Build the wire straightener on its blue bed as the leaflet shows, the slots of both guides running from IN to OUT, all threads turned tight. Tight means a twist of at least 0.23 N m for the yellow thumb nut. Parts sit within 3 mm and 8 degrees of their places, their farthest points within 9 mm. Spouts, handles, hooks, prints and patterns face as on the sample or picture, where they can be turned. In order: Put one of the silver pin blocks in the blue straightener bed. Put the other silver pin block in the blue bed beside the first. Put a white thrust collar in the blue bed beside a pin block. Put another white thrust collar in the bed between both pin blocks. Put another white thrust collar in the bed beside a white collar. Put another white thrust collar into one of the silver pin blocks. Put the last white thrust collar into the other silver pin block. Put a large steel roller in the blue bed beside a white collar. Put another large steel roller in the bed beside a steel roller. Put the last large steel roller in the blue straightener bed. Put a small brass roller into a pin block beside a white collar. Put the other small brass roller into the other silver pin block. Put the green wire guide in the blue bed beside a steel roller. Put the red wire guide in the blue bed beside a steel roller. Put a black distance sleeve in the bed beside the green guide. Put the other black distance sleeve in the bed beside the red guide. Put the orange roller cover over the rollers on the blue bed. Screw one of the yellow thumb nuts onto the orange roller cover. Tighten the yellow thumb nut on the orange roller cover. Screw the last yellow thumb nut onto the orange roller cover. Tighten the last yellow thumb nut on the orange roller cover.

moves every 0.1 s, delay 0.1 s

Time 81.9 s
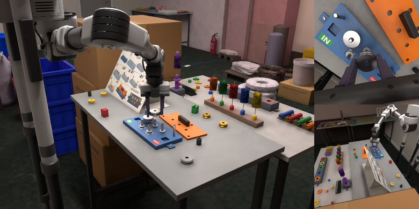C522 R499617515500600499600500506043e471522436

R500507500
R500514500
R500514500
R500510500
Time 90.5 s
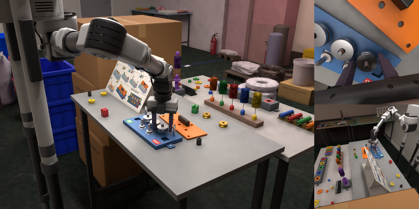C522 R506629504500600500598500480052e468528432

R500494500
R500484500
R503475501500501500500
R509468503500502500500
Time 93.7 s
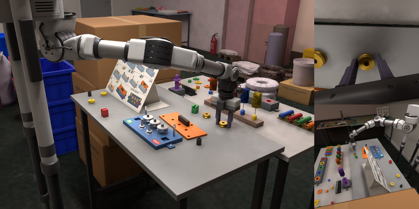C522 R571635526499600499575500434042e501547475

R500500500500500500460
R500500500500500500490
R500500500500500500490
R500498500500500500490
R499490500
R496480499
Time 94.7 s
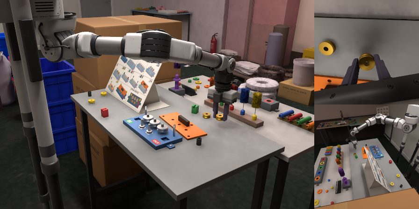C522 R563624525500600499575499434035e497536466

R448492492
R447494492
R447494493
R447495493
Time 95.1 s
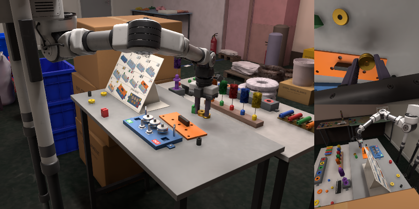C522 R541620522500600499575499434035e488528453

R447495493e480487477
R447495492e479489477
R447495492
R448494492
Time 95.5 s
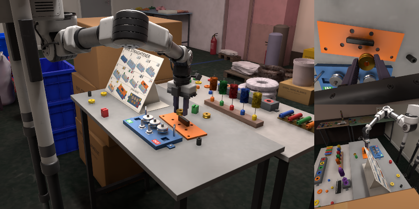C522 R519618519500600500575500433035e479522444

R448494493
R448495493e479496481
R451497493e481508481
R457499494e483507482
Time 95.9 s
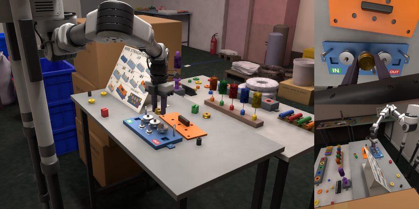C522 R497616517500600500575500433035e471520436

R469502496e490503491
R482504498
R492504499
hold
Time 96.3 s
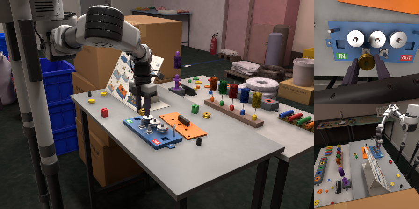C522 R486617515500600500575500433035e468521434

hold
hold
R500507500
R500514500
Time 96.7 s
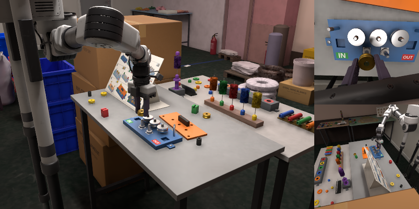C522 R486618515499600500575500433035e468522434

R500514500
R500510500
R500511500
R500514500
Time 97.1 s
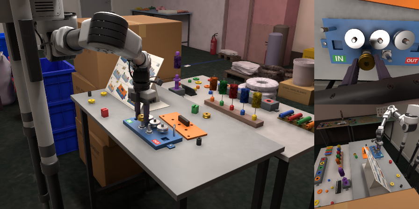C522 R486624515499600500575500433035e470525434

R500516500
R500514500
R500508500
hold
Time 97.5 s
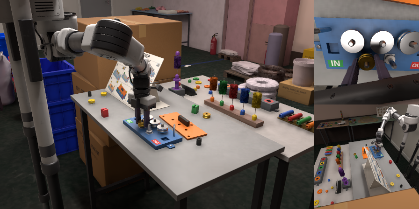C522 R486629515499600500575500434035e472529435

hold
R500501500500500500510
R500501500500500500508
hold
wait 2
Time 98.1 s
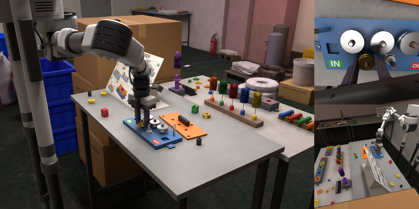C522 R486629515499600500575500434043e472529435

hold
R500494500
R500483500
R506473503
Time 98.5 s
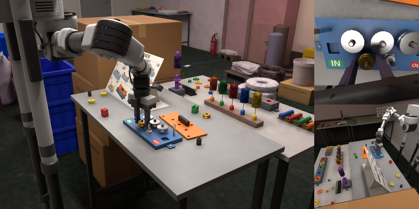C522 R486626515499600500575500433043e471527435

R518469509
R532476516500502500500
R544490521500503500500
R550500525500503500508
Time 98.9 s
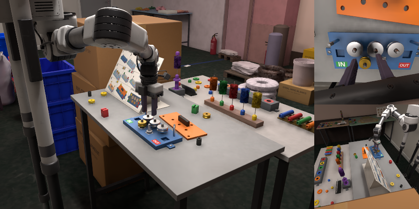C522 R498617521500600500573500432043e476523440

R552503526500503500500
R552503526
R552503526500503499500
R552504526500503499500
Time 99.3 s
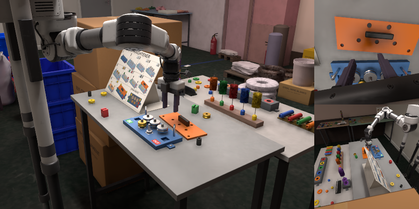C522 R520618532499600499570500429051e488528452

R552504525500503499500
R552504525500503500500
R552503525500503499500
R549507524500503499500
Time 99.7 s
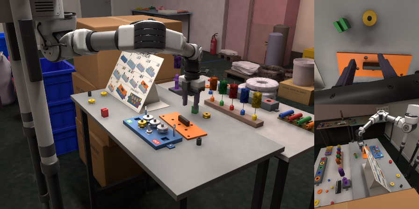C522 R542620542499600499567500426051e498534468

R545513522
R534518516500502499500
R519519509
R507515503
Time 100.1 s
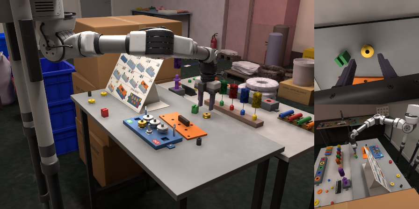C522 R556626549499600499565500424051e503541480

R502507500
hold
hold
R500507499
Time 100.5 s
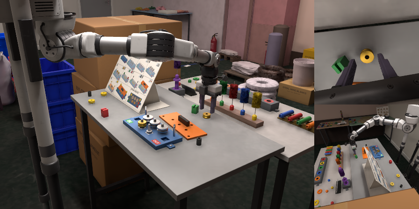C522 R556628549500600499565499424051e503542481

R501514499
R500517499
R500515500500500500491
R500510500
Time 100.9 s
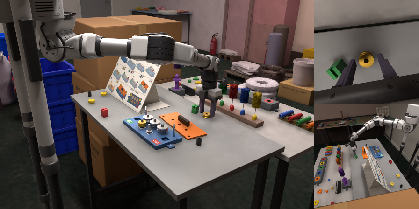C522 R557634549500600499565499424051e503545481

R500505500
hold
hold
R500500500500500500460
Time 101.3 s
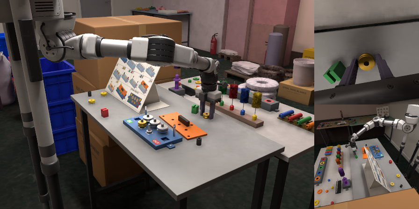C522 R557635549500600499565499424042e503546482

R500500500500500500460
R500500500500500500490
R500500500500500500490
R500498500500500500490
R499490500
R496479498
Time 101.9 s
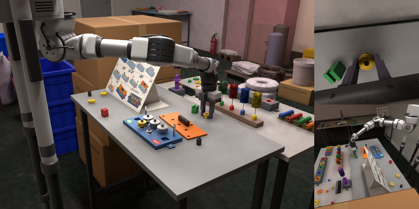C522 R557635549500600499565499424035e503545481

R487471490
R476470482e490479469
R466477475
R460486471
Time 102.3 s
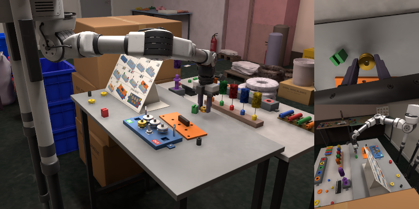C522 R549624544500600499565499424035e499537470

R457491468
R456493467
R455494468
R455494468
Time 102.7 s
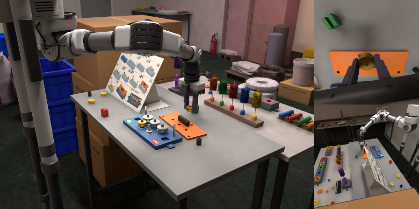C522 R531620531500600499565499424035e489530453

R455494468
R456494467
R456494468
R456494468
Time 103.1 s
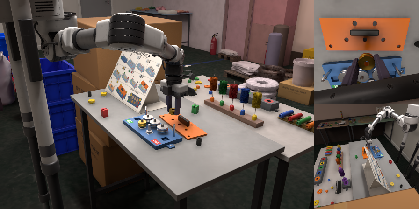C522 R513617517500600500565499424035e475523439

R459496470e462491471
R463498473
R473502480
R483504488
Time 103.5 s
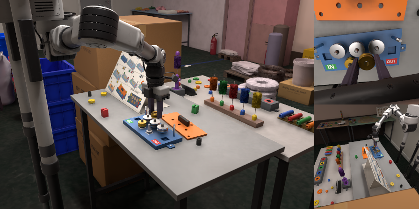C522 R496616506500600500565500424035e460520429

R493504495
hold
R500500500
hold
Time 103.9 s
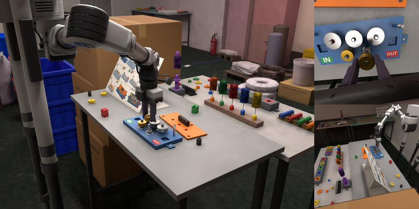C522 R493617504500600500565500424035e459520428

R500501500
R501507500
R500513500500499500500
R500513500
R500510500
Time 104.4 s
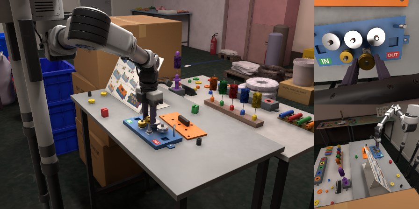C522 R493621504500600500566500425035e460523428

R500511500
R500514500
R500515500
R500513500
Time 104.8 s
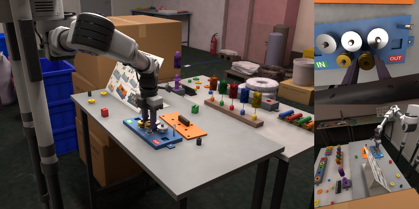C522 R493626504500600499566500425035e463526429

R500508500
hold
hold
R500501500500500500510
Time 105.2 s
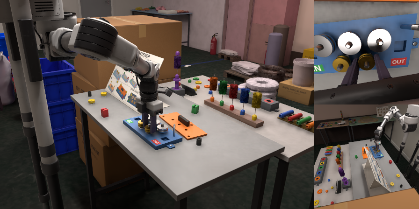C522 R493629504500600499566500425035e463528429

R500501500500500500508
hold
hold
hold
hold
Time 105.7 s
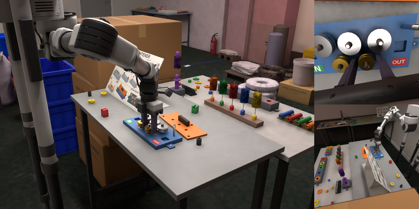C522 R493629504500600499566500425043e463528429

R500494500
R500484500
R506477506500505500500
R516476518500512500500
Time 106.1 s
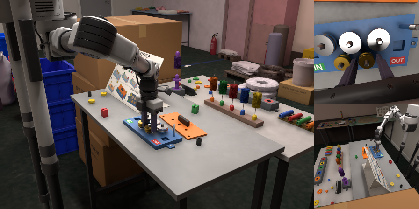C522 R493625504500600499565500424043e462524429

R526483529500519500497
R532493536500523500500
R534499540500526500500
R535501541500526500500
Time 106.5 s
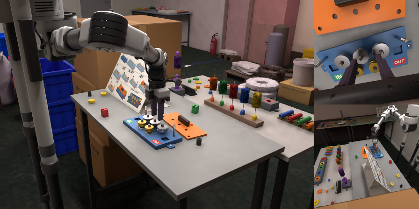C522 R505619516499600499541500409040e477526440

R536501541500526500500
R536501541500526499500
R535501541500527499500
R535501540500527499500
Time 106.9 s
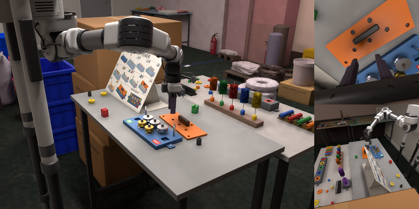C522 R520620534499600499503499400040e491530456

R536501540500526499500
R536502541501526500500
R534502540501526500500e518513542
R532503536500524499500e515513541
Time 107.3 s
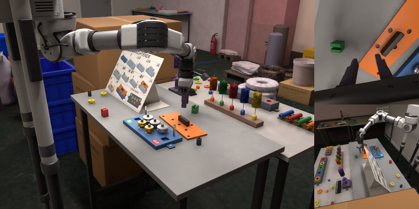C522 R535620551499600500465499406040e500534474

R526505529500519499500
R517507519500512499500
R509507509500506499500
hold
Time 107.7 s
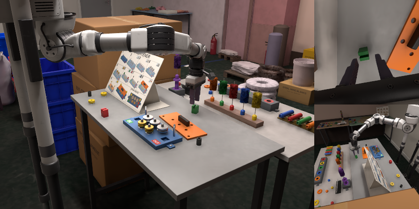C522 R544623561499600499443499418040e504538484

hold
R500500500500500500500
R500500500
hold
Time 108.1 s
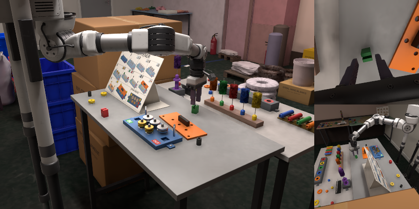C522 R545623562500600499442499418040e504538485

R500504500
R500512500501499500500
R500519500
R500521499500499500500
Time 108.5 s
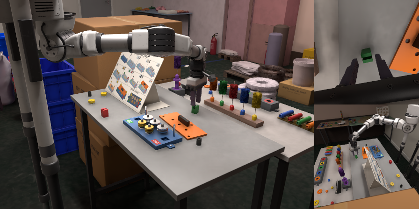C522 R545627562500600500443500418040e504541485

R500517500500499500491
R500510500500500500500
R500504500500500500460
hold
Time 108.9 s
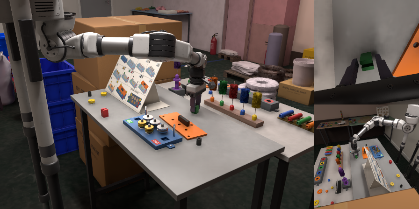C522 R545633562500600500444500417039e504543486

hold
hold
R500494500
R500485500
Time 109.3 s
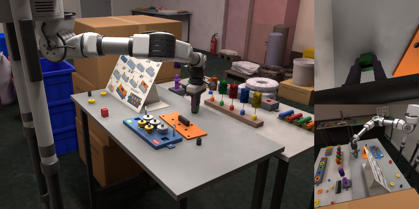C522 R545633562500600500444500417025e504543485

R493477496500497500500
R480473490500490500500
R468475485500483500500
R459481481500479500500
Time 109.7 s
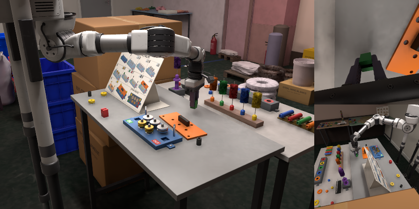C522 R540623559500600500452500412025e502535478

R455485479500476500500
R454486478499475501500
R453486478499475501500
R453487478500475501500
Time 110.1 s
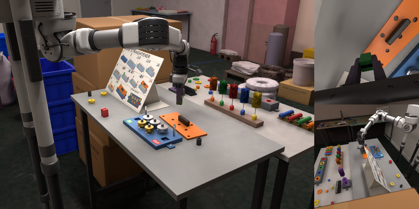C522 R521616551500600500484500401025e496528465

R453487479500475501500
R452486480500475501500e483490475
R452486481500475500500
R452487482500476500500
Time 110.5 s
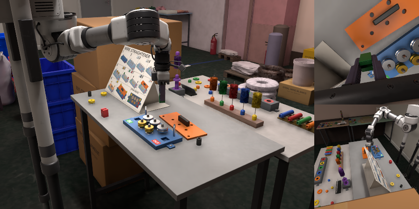C522 R501610542500600500521500402025e488523454

R454493483499477501500
R459503485499479501500
R469517489500484501500
R483530494500491501500
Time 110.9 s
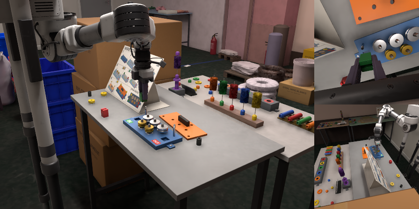C522 R483609535500600499550499414025e484521449

R493532498
R498525500500499500500
R500515500
R500506500
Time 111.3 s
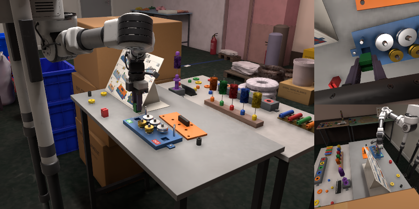C522 R479621535499600499555500417025e486527451

hold
hold
hold
R500507500
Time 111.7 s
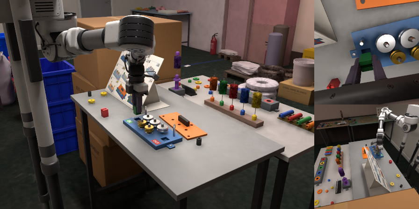C522 R479621534500600500555500417025e487528451

R500513500
R500515500
R500513501
R500510500
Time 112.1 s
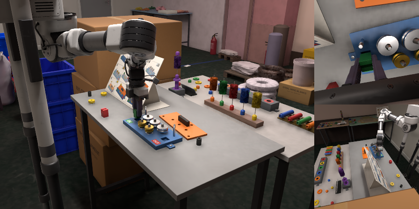C522 R479627534500600499555500417025e488531452

R500507500
R500507500
R500508500
hold
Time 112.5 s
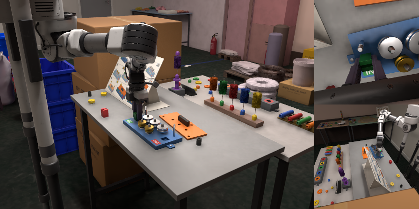C522 R479630534500600499555500417025e489534452

R500502500
hold
hold
R500501500500500500510
R500501500500500500508
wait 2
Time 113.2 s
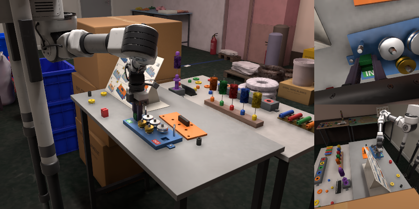C522 R479631534500600499555500417030e489534452

R500500500
hold
R500495500
R500486500
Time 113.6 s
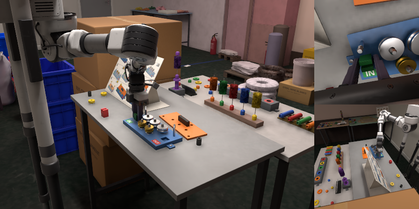C522 R479630535500600500555500417033e489534452

R499476501
R497467503
R489469510498499503500
R477479520495499506500
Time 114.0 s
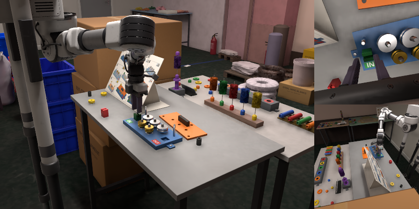C522 R477618536498600499555500417033e488526453

R467492526494498508508
R459501525493498509500
R455505520493498510500
R452506515493498510500e520520544
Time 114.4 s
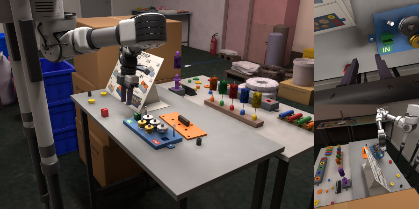C522 R461617547486598489558499418041e499529472

R453506510494498510500
R456507508494498509500
R466508506495499507500
R479509505497499504500
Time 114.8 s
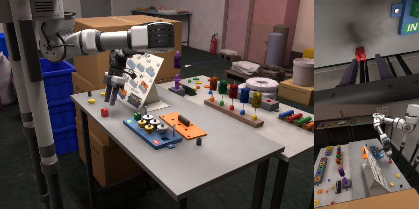C522 R443620550474595480560499420041e504537488

R489507502499500502500
hold
hold
hold
